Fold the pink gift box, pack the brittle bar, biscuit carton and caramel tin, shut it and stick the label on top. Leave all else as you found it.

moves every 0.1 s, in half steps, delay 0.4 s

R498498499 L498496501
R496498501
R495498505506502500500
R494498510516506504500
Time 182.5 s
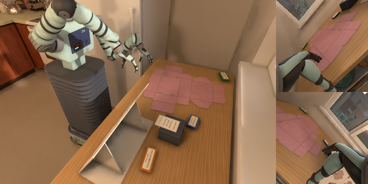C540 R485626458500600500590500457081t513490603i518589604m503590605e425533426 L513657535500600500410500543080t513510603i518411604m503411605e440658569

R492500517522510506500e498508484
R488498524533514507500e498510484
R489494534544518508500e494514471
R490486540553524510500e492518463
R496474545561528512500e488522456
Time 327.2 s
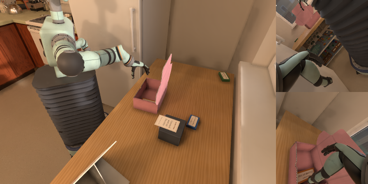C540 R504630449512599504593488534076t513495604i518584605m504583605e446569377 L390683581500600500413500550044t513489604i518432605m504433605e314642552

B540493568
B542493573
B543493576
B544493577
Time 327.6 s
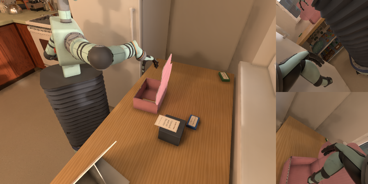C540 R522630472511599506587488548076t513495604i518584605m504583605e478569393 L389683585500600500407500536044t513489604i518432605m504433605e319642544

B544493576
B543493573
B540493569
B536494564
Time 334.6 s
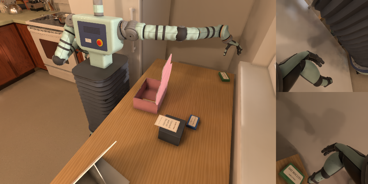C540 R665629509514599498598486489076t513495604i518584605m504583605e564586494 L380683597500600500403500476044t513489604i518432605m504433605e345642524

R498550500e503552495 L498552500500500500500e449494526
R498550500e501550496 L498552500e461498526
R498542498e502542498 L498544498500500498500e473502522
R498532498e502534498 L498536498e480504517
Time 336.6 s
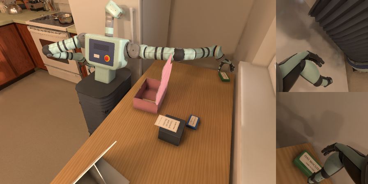C540 R665664509513599498599486490076t513495604i518584605m504583605e565620491 L380717597500600499403500476044t513489604i518432605m504433605e315635549

R506542497t500506501i500496501m500499500
R504530499t499502500i500498500m500498500
R504524497t500506501i500496501m500498500
R504520499t500499500i500500499m500499500
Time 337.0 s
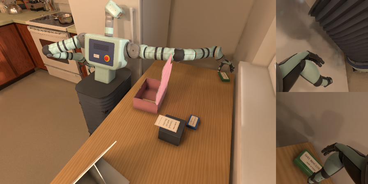C540 R666668508512599499599488488076t513495604i518584605m504583605e566624494 L380718598500600499403500476044t513489604i518432605m504433605e315635549

R500512500
R498502500
Ri500501500
R498496498t500501500i500495501m500497500
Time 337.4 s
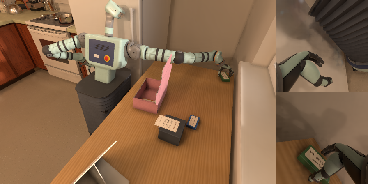C540 R667675508511599499599489488067t513500605i518579606m504581605e568629497 L380717598500600499403500476044t513489604i518432605m504433605e315635549

Rt500503500i500493501m500495500
Ri500494500
Rt500503500m500495500
Rt500503500i500497500m500495500
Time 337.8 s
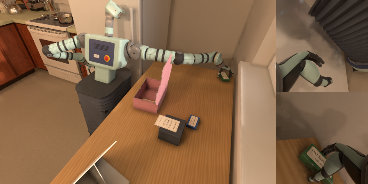C540 R668677509511599499599489488069t513499605i518580605m504580605e568630497 L380718598500600499403500476044t513489604i518432605m504433605e315635549

Ri500495500m500495500
Rt500503500m500495500
Ri500496500m500495500
Rt500498500i500501500m500495500
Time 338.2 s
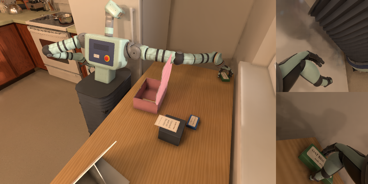C540 R668677509511599499599489488059t513502605i518574605m504574605e568630497 L380718598500600499403500476044t513489604i518432605m504433605e315635549

Rt500502500i500498500m500499500
Rt500511500i500493499m500498499
Rt500520499i500488499m500496499
Rt501520499i500488499m500495499
Rt501520498i499488499m500493499
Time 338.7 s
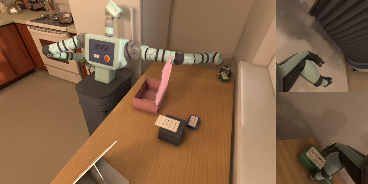C540 R668677509511599499599489488054t513503605i518570605m504569606e568630497 L380718598500600499403500476044t513489604i518432605m504433605e315635549

Rt501520498i499487498
hold
hold
hold
hold
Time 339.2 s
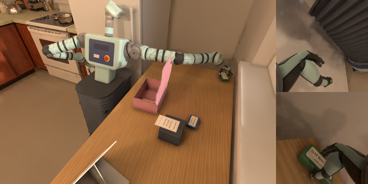C540 R668677509511599499599489488051t513505605i517568605m504569605e568630497 L380718598500600499403500476044t513489604i518432605m504433605e315635549

R496494501
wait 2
R498480498
R498466498
R496474501
hold
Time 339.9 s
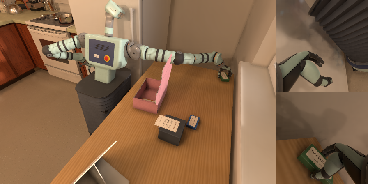C540 R668677509511599499599489488051t513505605i517568605m504569605e568630497 L380718598500600499403500476044t513489604i518432605m504433605e315635549

hold
hold
R498488498 L498494500502500500500
R496474499502500500500e498484500 L498482500e497490496
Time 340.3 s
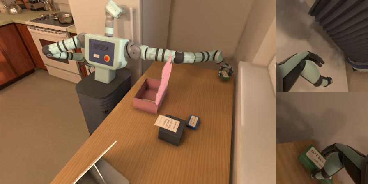C540 R668673509511599499599489488051t513505605i517568605m504569605e568627496 L380718598500600499403500476044t513489604i518432605m504433605e315635549

R495460497e498472498 L498468500502500498500e492482497
R495448497502500498500e498462500 L498454498e492472497
R495448497e499464504 L498452498e490470497
R496450499e499464508 L498452498e490470499
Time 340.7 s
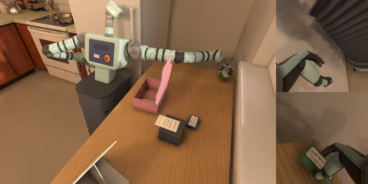C540 R668671509511599499599489488051t513505605i517568605m504569605e567626496 L380716598500600500403500476044t513489604i518432605m504433605e315634549

R496452501e499460510 L498454500e492470499
R498454500e500460512 L498456500e492472499
R498458500e500464514 L498462498e494474499
R496460501e498464516 L498462498e494474499
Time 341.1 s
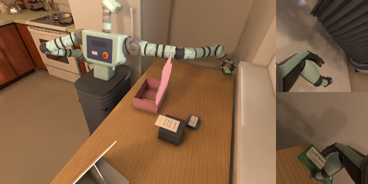C540 R668660508511599500599489488051t513505605i517568605m504569605e567617497 L380705598501600501403501476044t513489604i518432605m504433605e313627548

R498458500e499458520 L498458500e494472499
R498462500498500500500e500458528 L498462498e496474501
R498472502e501460534 L498474498498500500500e498482500
R496488503498500500500e502476528 L498488500
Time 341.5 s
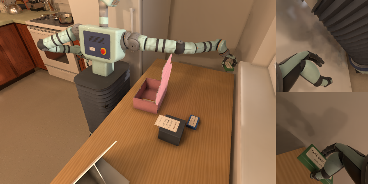C540 R668651508511599500599489488051t513505605i517568605m504569605e567608500 L380696598501600501403501476044t513489604i518432605m504433605e311621547

Re502492512
hold
R500494498
hold
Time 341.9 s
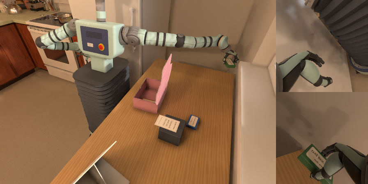C540 R667646509511599499599489488051t513505605i517568605m504569605e566600506 L380691597500600500403500476044t513489604i518432605m504433605e311617547

hold
R483492511500498500500
R466490527500496500500
R453492535500494500500
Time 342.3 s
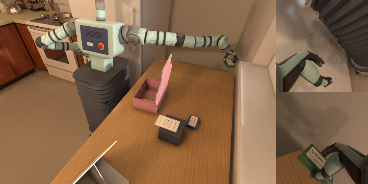C540 R668646509511599499599489488051t513505605i517568605m504569605e567600507 L380691598500600500403500476044t513489604i518432605m504433605e311617547

R448492542502494500500 L496498499
R433492556502492500500
R419490568500488502500e482464448
R412492574500488502500
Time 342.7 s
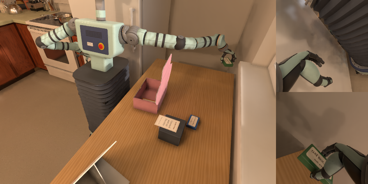C540 R662646514511599498599489490051t513505605i517568605m504569605e564601492 L380691597500600500403500476044t513489604i518432605m504433605e311617547

R412492576502488502500
R412492576503488504500
R412492574501488504500
R412492574500488502500
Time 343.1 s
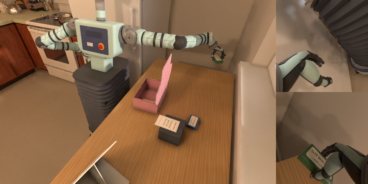C540 R646645527512599499599488497051t513505605i517568605m504569605e560594481 L380691597500600500403500476044t513489604i518432605m504433605e311617547

R414492573500488502500
R413490569500484502500
R413488565502476502500
R413488555502466502500
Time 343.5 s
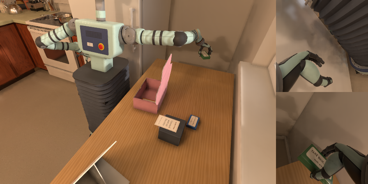C540 R627644544512599500599488506051t513505605i517568605m504569605e560588480 L380691597500600500403500476044t513489604i518432605m504433605e311617547

R416484545500456502500
R415484541500452502500
R415484541500450502500
R415484543500450502500
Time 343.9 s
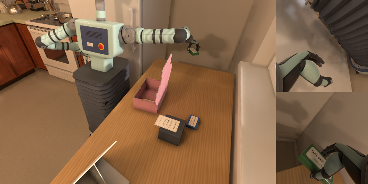C540 R608643558511599503596488524051t513505605i517568605m504569605e560585481 L380691598500600500403500476044t513489604i518432605m504433605e311617547

R415484543500450502500
R417482542500450502500
R417482542500452502500
R415484543500452502500
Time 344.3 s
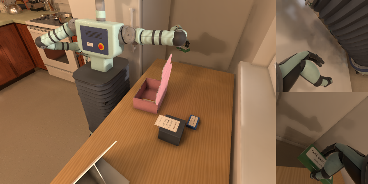C540 R590640567509599506581489557051t513505605i517568605m504569605e559588478 L380691597500600500403500476044t513489604i518432605m504433605e311617547

R421484538500454502500
R451488523502470502500
hold
hold
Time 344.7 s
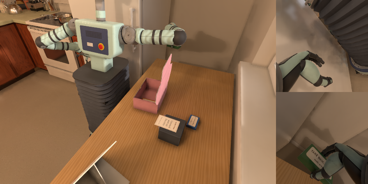C540 R571638576506599508555490583051t513505605i517568605m504569605e559585480 L380691597500600500403500476044t513489604i518432605m504433605e311617547

R498496498
hold
B496500500
B489500500
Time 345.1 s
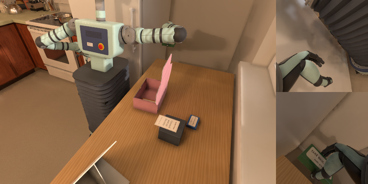C540 R565637579505599510544489589051t513505605i517568605m504569605e560584481 L380691598500600500403500476044t513489604i518432605m504433605e311617547

B481500500
B473500500
B465501500
B459501501
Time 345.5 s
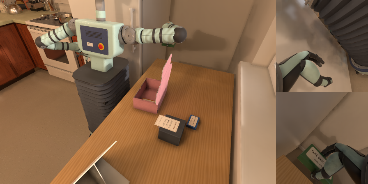C540 R565637578504599509544490589051t513505605i517568605m504569605e559584479 L379691596500600499403500476044t513489604i518432605m504433605e310617545

B453500501
B447500500
L500498498500500502500 B442501500
B438501500
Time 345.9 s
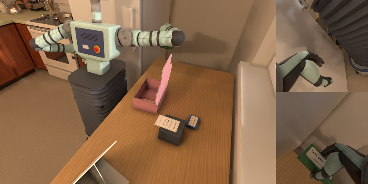C540 R557637565504599510544489589051t513505605i517568605m504569605e552584466 L372691582500600500403500476044t513489604i518432605m504433605e303616531

B435501500
B432501501
B431501501
B431501500
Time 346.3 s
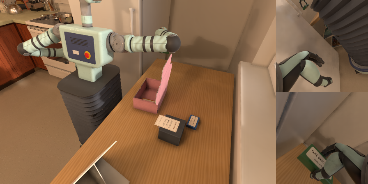C540 R546637542504599510544489589051t513505605i517568605m504569605e541584443 L361691560500600500403499476044t513489604i518432605m504433605e292617509

B432501500
B433500501
B435500501
L500496500 B438501500
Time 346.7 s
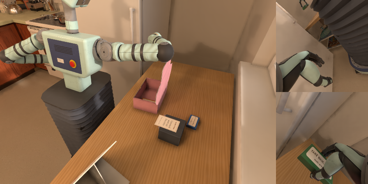C540 R532637515504599510544489589051t513505605i517568605m504569605e527584417 L347691532500600500403500476044t513489604i518432605m504433605e278617482

B442501500
B447501500
B453501500
B459500500
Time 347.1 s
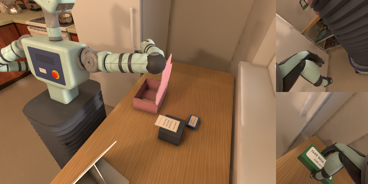C540 R519637489504599510544489589051t513505605i517568605m504569605e514584391 L334691506500600500403500476044t513489604i518432605m504433605e265617456

B466500500
B474500500
B481500500
B489500501
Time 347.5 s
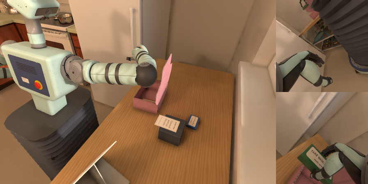C540 R509636469505599510544489589051t513505605i517568605m504569605e505584372 L324691487500600500403500476044t513489604i518432605m504433605e255617436

hold
hold
hold
hold
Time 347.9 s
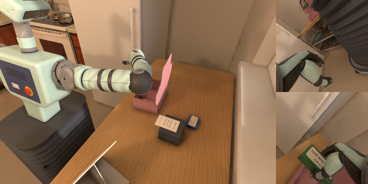C540 R505636461504599510544489589051t513505605i517568605m504569605e501584364 L320691478500600500403500475044t513489604i518432605m504433605e251617428

hold
R527516488500496500500
R556538484500494500500
R566546483500494500500
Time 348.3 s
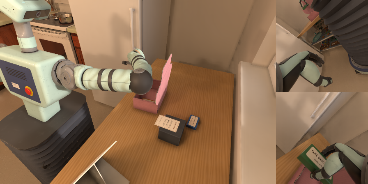C540 R506637462504599510544490589051t513505605i517568605m504569605e501584364 L320691479499600500403499475044t513489604i518432605m504433605e251617428

R564546483500492498500
R548552485
R531560490500498498500
R513566494
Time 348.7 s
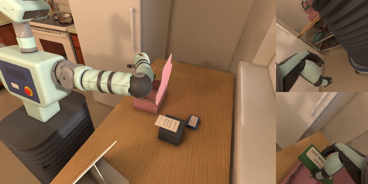C540 R516644460504599510540490591051t513505605i517568605m504569605e500588362 L320691479500600500403500475044t513489604i518432605m504433605e251617428

R502570498
R498572500
R498566500
R498544498
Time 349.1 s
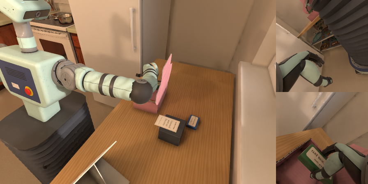C540 R524658458504599509538490592051t513505605i517568605m504569605e501597362 L320691479500600500403500475044t513489604i518432605m504433605e251617428

R498522498
R498512498
R498510498t501515499i500491499m499495499
Rt500505500i500497500m500498500
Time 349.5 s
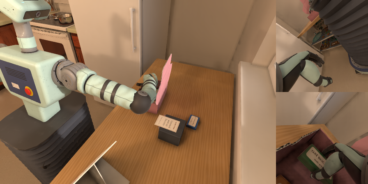C540 R524673458504599509538490592051t513505605i517568605m504569605e500610363 L320691479499600500403499475044t513489604i518432605m504433605e251617428

R500498500t500499500i500501500m500501500
Rt500499500i500501500m501502500
R498496498t500499500i500502500m500502500
Rt500498500i500502500m500502500
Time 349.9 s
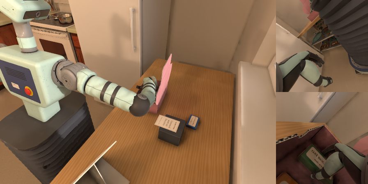C540 R523676458504599510538490592052t513504605i517568605m503569605e499613363 L320691479500600500403500475044t513489604i518432605m504433605e251617428

Rt500495500i500507500m500507500
Rt500492500i500511500m500511500
Rt500495500m500509500
Rt500499500
